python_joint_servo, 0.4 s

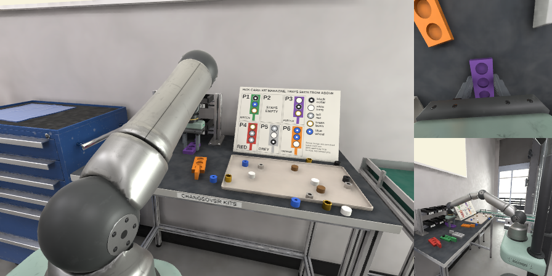R joints 12 58 36 65 -34 66 27, 699 75 15, 0 0 -100, 4 100 0, 45. Torso joints 482. Base. Camera -149 -199 385, 91 22 -35, 24 -97 1
arm.servo_j([0.202, 1.020, 0.633, 1.135, -0.586, 1.152, 0.468])
arm.gripper.move(0.045)
torso.move(0.482)
base.move(0.000, 0.000, 0.000)

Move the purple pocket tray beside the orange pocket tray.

arm.servo_j([0.231, 0.946, 0.639, 1.260, -0.572, 1.110, 0.498])
arm.gripper.move(0.035)
